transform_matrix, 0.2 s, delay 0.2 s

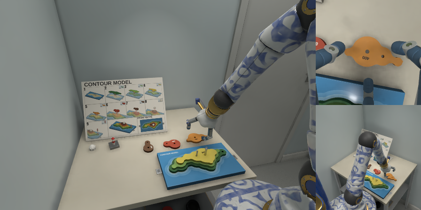R 515 38 75, 49 4 -87, -24 -95 -18, 77, tips 0 -47 146, 40 23 147, -40 23 146. Base. Camera -49 376 529, 86 -21 -46, -23 -97 1
matrix: 0.837 -0.244 0.490 0.515 -0.303 -0.952 0.043 0.038 0.456 -0.185 -0.870 0.075; gripper: 0.077; thumb: 0.000 -0.047 0.146; index: 0.040 0.023 0.147; middle: -0.040 0.023 0.146
base: 0.000 0.000 0.000

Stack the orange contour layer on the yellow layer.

matrix: 0.884 -0.265 0.386 0.519 -0.300 -0.953 0.034 0.040 0.359 -0.146 -0.922 0.069; index: 0.040 0.024 0.147
